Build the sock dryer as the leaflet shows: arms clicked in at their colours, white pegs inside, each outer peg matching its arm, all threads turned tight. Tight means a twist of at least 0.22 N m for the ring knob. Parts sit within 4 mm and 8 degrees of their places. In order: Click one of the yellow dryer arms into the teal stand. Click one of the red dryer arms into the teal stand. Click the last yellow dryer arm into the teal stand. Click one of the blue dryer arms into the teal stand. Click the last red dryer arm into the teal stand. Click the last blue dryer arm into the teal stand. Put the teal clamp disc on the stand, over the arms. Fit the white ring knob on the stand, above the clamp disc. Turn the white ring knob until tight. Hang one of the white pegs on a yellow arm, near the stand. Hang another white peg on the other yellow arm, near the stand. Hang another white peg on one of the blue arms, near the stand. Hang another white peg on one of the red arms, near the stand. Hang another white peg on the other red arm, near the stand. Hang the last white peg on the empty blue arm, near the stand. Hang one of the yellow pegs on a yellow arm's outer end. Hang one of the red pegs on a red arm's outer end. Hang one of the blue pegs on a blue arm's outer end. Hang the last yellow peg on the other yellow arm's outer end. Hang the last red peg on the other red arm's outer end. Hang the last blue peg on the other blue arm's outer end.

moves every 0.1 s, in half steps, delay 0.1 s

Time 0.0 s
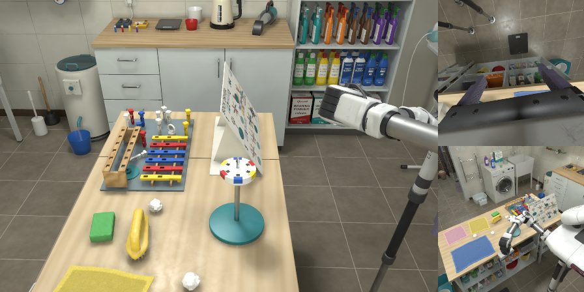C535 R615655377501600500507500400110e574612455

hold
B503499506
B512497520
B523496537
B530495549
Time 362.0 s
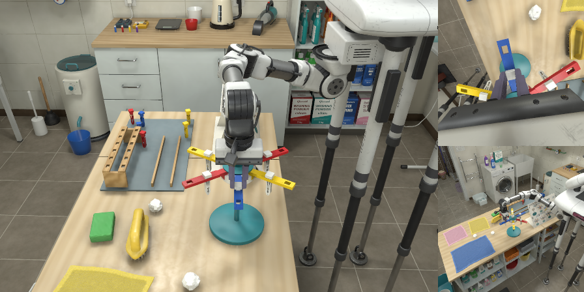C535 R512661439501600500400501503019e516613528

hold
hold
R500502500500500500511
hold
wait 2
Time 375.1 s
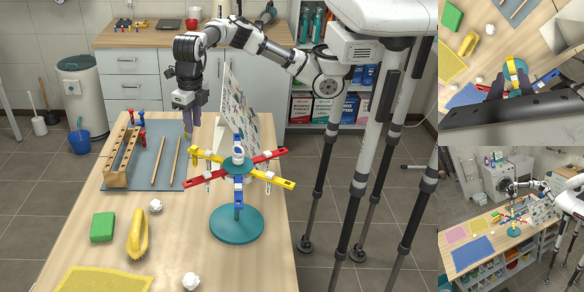C535 R482645483502600500552499585030e515603566

B498471500
B498466500
B498463500
B498462500
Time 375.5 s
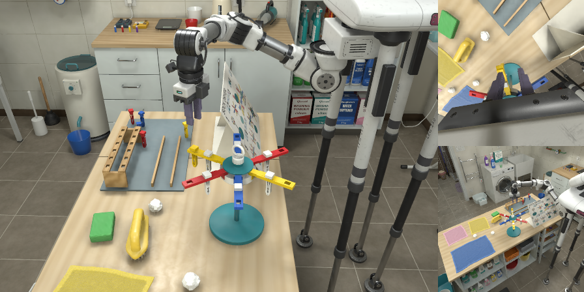C535 R483645495502600500552499585030e515603578

B497462500
B497463500
B498466500
B498470500
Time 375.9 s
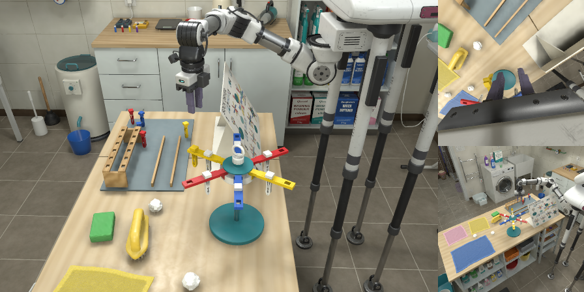C535 R483645512502600499552499585030e516603595

B499476500
B499483500
B499491500
hold
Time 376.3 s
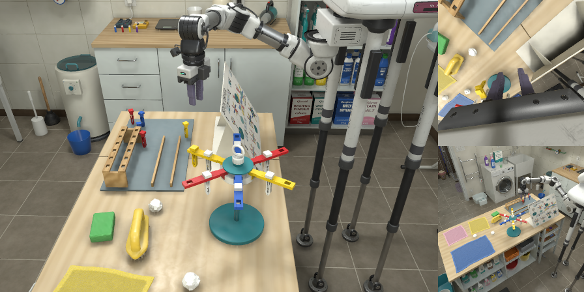C535 R483645523502600499552500585030e516603606

hold
hold
hold
hold
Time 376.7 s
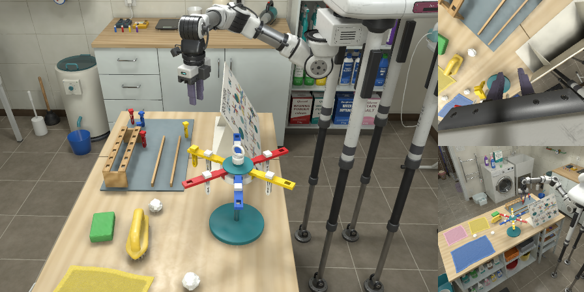C535 R483645523502600500552499585030e516603606

R493504509500496502503
R482510522502492504500
R465520544505488508500
R448530562505482512500
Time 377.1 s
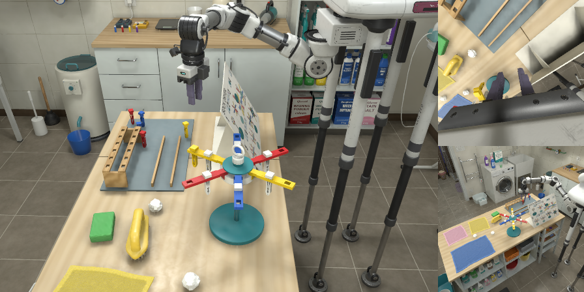C535 R481646526500600500550500587030e516603608

R436536575508476515500
R430540582508472517500
R428542582506472517500e499536562
R428542582506472517500e497550565
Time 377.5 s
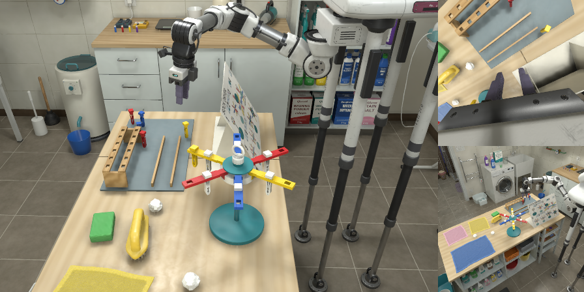C535 R468653541490599504534500594033e516606618

R428542582504472518500e503544564
R428540582504472518500
R430540582502474518500
R430540580502474518500
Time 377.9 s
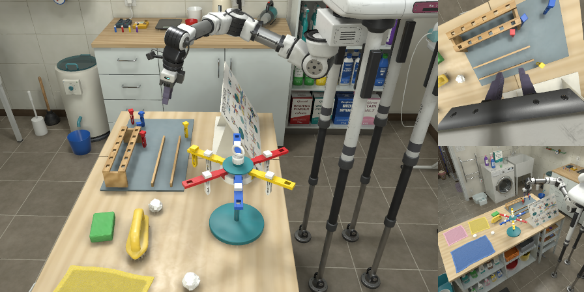C535 R453663559476597504513500599033e517615632

R428540580500472518500
R428540580500472520500
R430540582498474520500
R430540580498472518500
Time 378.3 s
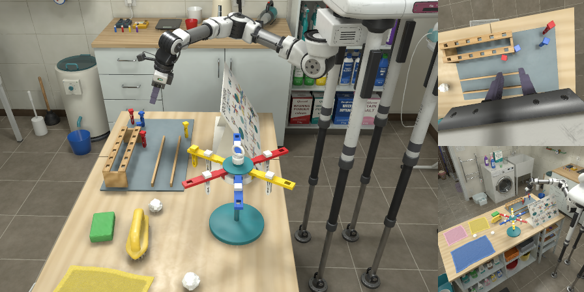C535 R437671576463593498493500600033e520623645

R430540578496472519500
R432540578496472519500
R432540578494472517500
R432540576494474517500
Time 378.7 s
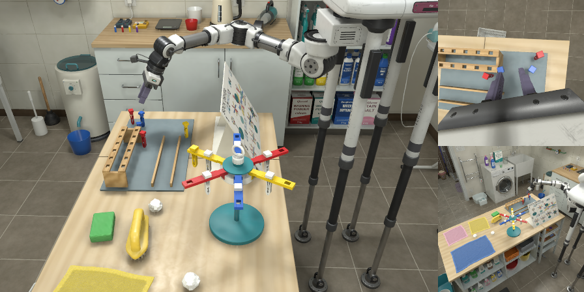C535 R422680594452587486472500596033e524634654

R437540569494476517500
R446538560494478515500
R468534538495486509500
R488528515
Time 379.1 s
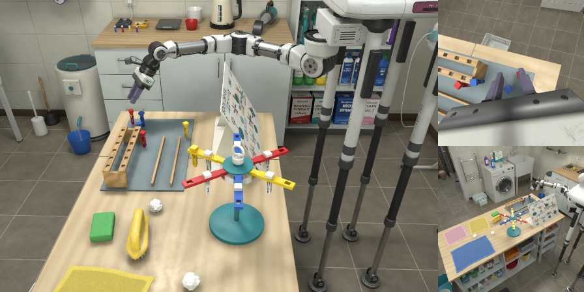C535 R408689609447580473455500589033e525646656

R496516502
hold
hold
hold
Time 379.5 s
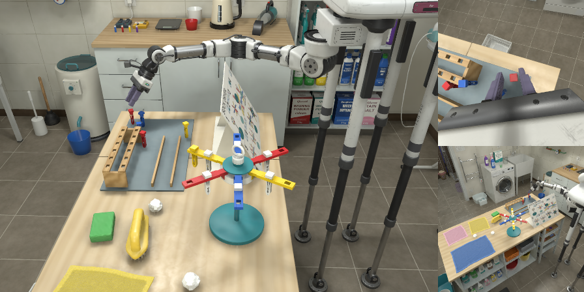C535 R407693611446579471453500588033e525649655

R500510500500504500500
R500522500500510500500
R500532500500512500500
R500534502500510500500
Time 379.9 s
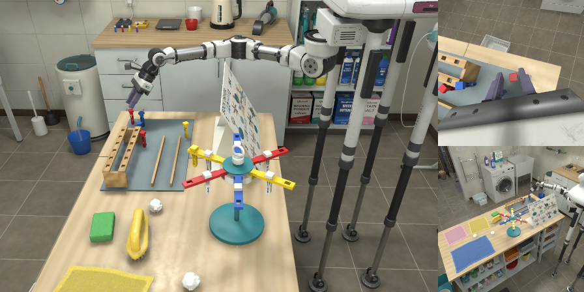C535 R407696611445579473457500590033e525650656

R500530502500506500500
R500524500
R500514500
hold
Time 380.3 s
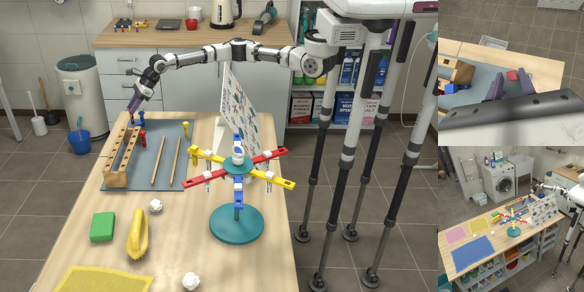C535 R407702611444579475460500592033e525652656

hold
R500500500500500500467
hold
hold
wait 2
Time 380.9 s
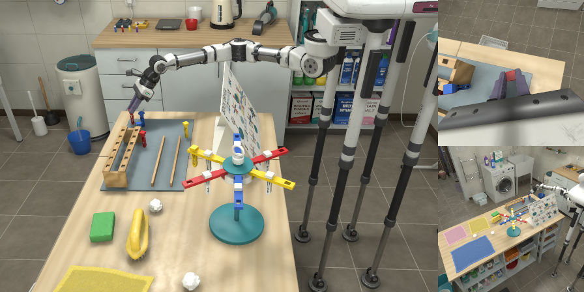C535 R407702611444579475460500592019e525653655

hold
R500498500
R500486500
R500470500
R500444500
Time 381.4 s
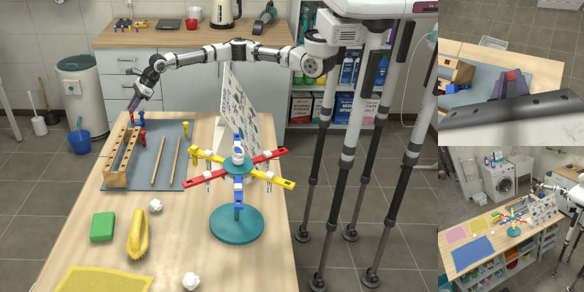C535 R407701611444579475460500592019e525652656

R502420496
R510406479
R520408458
R529422435
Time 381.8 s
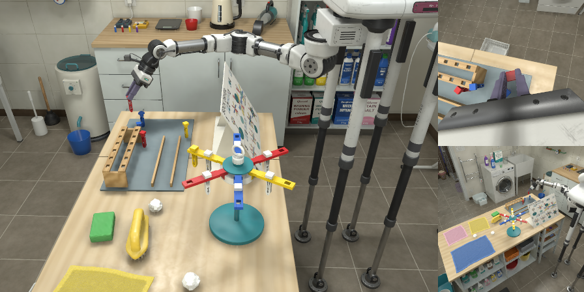C535 R408683608444579475460500592019e525644656

R535440416
R540452407500498500500
R542454405
R542454405500498500500
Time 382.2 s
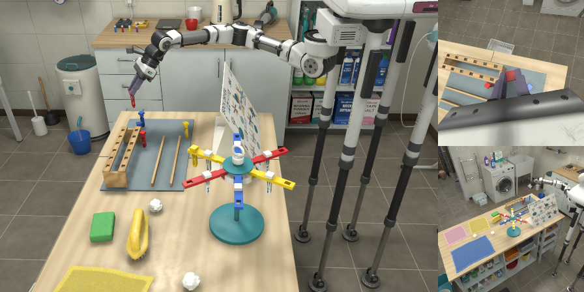C535 R416670590444579475460500592019e524634655

R540454405
R540454405500498500500
R542454405
R542456405500498500500
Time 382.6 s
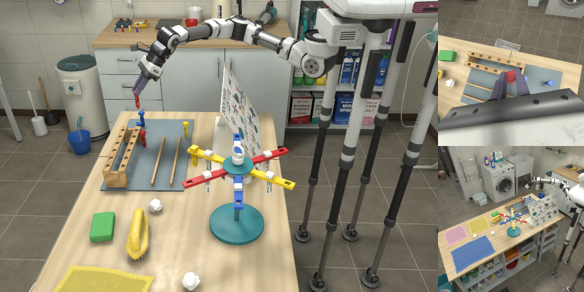C535 R425660569444579475459500591019e522626649

R542458405
R542462403500498500500
R542464403
R544466403500498500500
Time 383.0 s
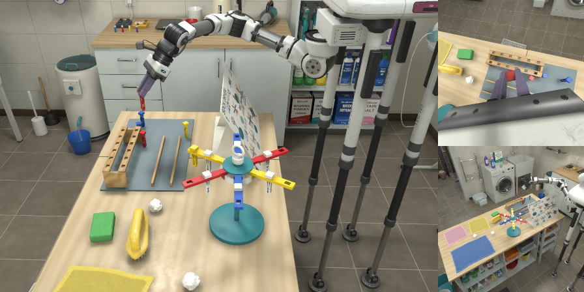C535 R434651548444579474458500591019e518619639

R544468401498496500500
R544472401
R543476399
R545478399500498500500e484490423
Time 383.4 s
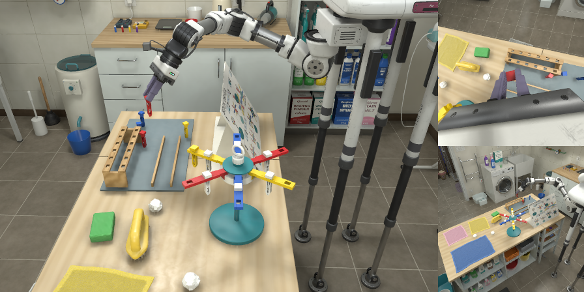C535 R444644527445579473456500590019e515613626

R545480399e479512420
R545484399e483512417
R543490399500498500500
R545492397
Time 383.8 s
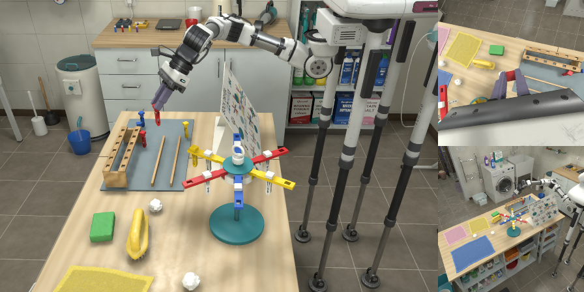C535 R454641505445579472455500589019e512613608

R547494398
R545496399
R545498397500498500500
R545500397
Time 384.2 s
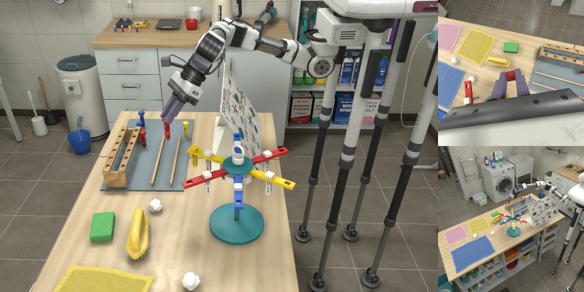C535 R464639483445579472455500589019e513611589

R547500396498498502500
R547500398498498502500
R546500401
R542502407500498500500
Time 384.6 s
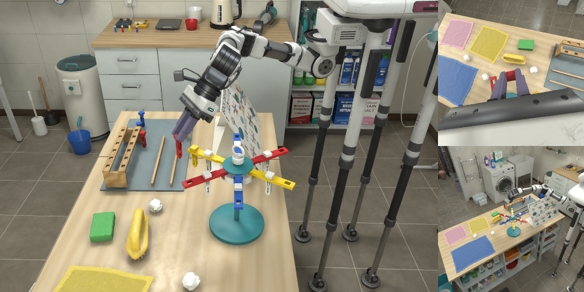C535 R474640460445579471453500588019e519611567

R535506418
R521514449
R510522479
R502516496498498500500
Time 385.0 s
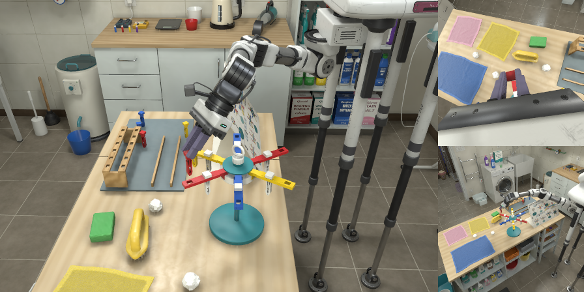C535 R481642446445579471453500588019e527614550

R500506500
hold
R500500500
hold
R498508500
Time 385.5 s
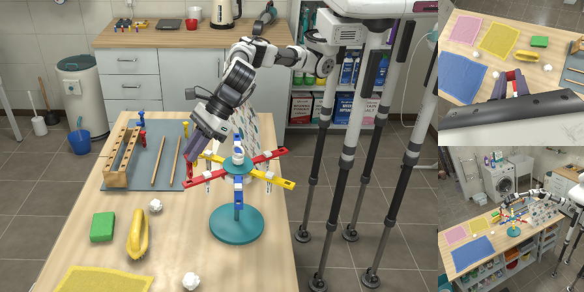C535 R481643446446579470452500588019e527615551

R498516500502502500500
R500520500
R502524500
R500534500
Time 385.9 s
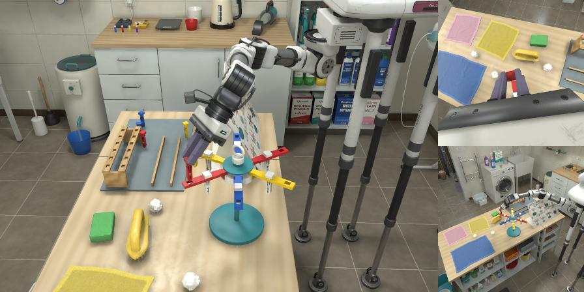C535 R481646445446579471453499588019e526616550

R498544500
R500552500
R500548500
R500538502
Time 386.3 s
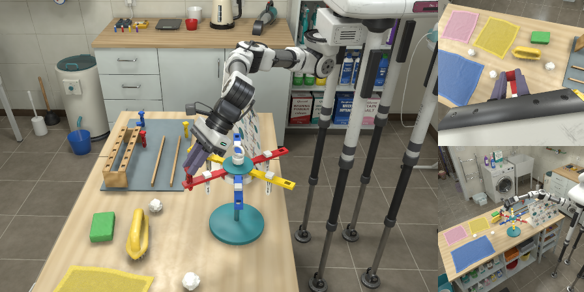C535 R481655445445579471453500588018e524619551

R500524500
R502512500
hold
hold
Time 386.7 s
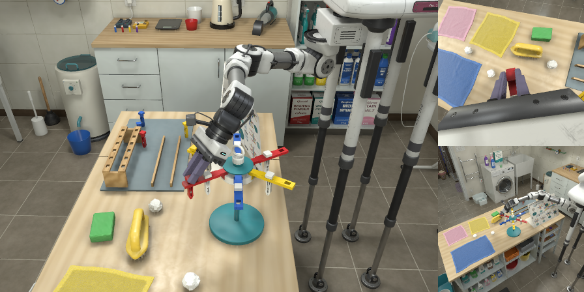C535 R480661445446579471453500588018e523622552

R500500500500500500511
hold
hold
hold
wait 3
